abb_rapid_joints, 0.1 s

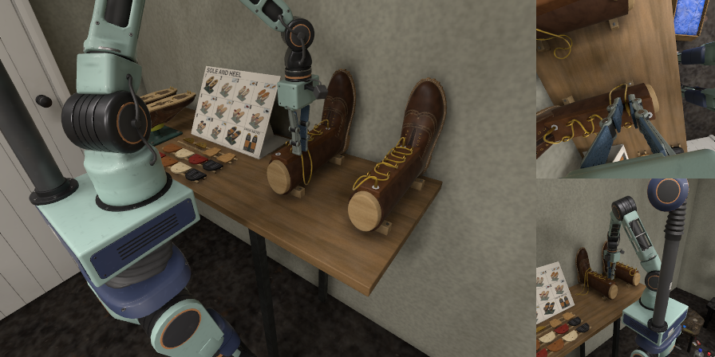R joints -24 29 -47 116 31 47 48, 443 -111 159, 1 1 -100, -100 0 -1, 16. Torso joints 438. Base. Camera -147 -558 534, 60 59 -54, 66 -75 -8
MoveAbsJ [-23.7,29.4,-47.5,116.2,30.5,46.8,48.3], vmax, fine, tool0;
g_MoveTo 16.1;
Set_torso [438.4];
Set_base [0.0,0.0,0.0];

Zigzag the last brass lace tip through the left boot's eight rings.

MoveAbsJ [-24.0,29.1,-47.6,116.3,30.3,46.8,48.5], vmax, fine, tool0;
g_MoveTo 0.0;
Set_base [-0.1,0.0,0.0];
